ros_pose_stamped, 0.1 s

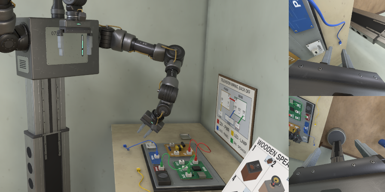R 373 -102 544, 0 0 -100, 0 -100 0, 110. L 318 312 112, -62 -11 -78, -65 -47 59, 30. Base. Camera 1452 -747 640, -71 67 -21, 68 73 2
right_pose: {position: {x: 0.3731, y: -0.1018, z: 0.5444}, orientation: {x: -1.000, y: 0.000, z: 0.001, w: 0.000}}
right_gripper: {position: 0.1100}
left_pose: {position: {x: 0.3181, y: 0.3123, z: 0.1115}, orientation: {x: 0.819, y: -0.467, z: -0.258, w: 0.213}}
left_gripper: {position: 0.0297}
base: {forward: 0.0000, left: 0.0000, turn_left: 0.000}

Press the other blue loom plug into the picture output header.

right_pose: {position: {x: 0.3730, y: -0.1016, z: 0.5445}, orientation: {x: -1.000, y: 0.000, z: 0.000, w: 0.000}}
left_pose: {position: {x: 0.2803, y: 0.3090, z: 0.1049}, orientation: {x: 0.865, y: -0.362, z: -0.319, w: 0.137}}
